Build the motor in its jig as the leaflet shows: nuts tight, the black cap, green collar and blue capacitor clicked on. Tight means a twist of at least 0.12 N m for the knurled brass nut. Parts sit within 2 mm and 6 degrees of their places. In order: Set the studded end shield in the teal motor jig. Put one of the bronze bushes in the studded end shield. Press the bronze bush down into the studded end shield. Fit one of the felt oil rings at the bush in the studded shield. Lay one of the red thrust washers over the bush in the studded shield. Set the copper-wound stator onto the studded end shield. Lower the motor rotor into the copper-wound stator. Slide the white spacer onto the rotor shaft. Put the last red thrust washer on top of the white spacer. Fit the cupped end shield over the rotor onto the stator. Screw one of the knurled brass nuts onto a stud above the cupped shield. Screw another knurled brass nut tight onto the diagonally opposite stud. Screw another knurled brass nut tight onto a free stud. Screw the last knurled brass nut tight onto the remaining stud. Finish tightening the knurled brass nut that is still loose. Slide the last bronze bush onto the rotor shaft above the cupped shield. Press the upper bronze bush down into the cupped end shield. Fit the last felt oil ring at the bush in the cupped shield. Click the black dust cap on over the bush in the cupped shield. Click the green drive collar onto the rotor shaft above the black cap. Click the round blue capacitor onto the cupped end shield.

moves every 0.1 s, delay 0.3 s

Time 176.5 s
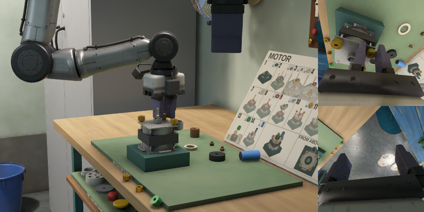C512 R521522426500600500490500401094e462480369 L501580564500600500578500562023e420543562

hold
hold
L501500500500500500486
L500500501500501500500
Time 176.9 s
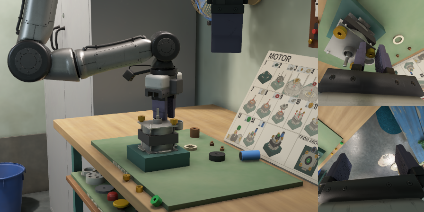C512 R521522426500600500490500401094e462480369 L501580563500600500558500582023e420542554

hold
L500500500500504500500
L500500499500523500500
L501500500500544500500e499504546
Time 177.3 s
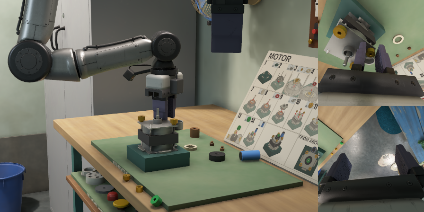C512 R521522426500600500490500401094e462480369 L501580563500600500558500581023e421542555

L501500500500555500500
L501500500500558500500
L501500500500558500500e509497559
L500500499500557500500
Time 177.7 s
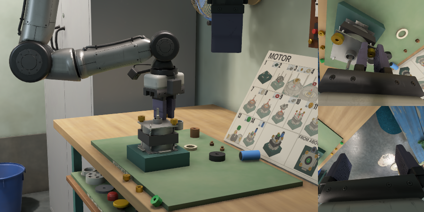C512 R521522426500600500490500401094e462480369 L501580563500600500581500559017e420543564

L500500499500557500500
L500500499500558500500e521488554
L500500499500557500500
L500500499500557500500
